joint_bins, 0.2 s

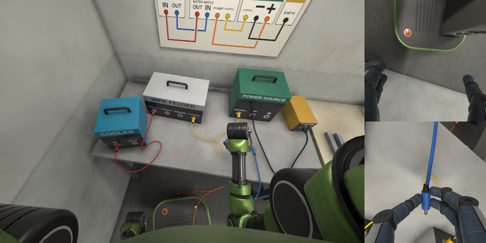R joints 8 -13 128 -28 -90 -125, 397 -307 980, 7 9 -99, -38 92 6, 9, tips 0 -12 144, 12 15 146, -12 13 147. L joints -11 -35 80 7 -85 8, 36 215 653, -1 0 -100, -100 0 1, 126, tips 0 75 145, 12 -74 147, -12 -74 147. Torso joints 729. Base. Head -7 57. Camera 99 -8 1722, 54 -6 -84, -12 -99 0

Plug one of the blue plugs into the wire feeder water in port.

104 139 119 121 110 157 0 128 128 128 128 128 128 128 128 128 128 128 128 128 128 128 255 128 128 128 128 128 128 128 128 128 128 128 128 128 128 128
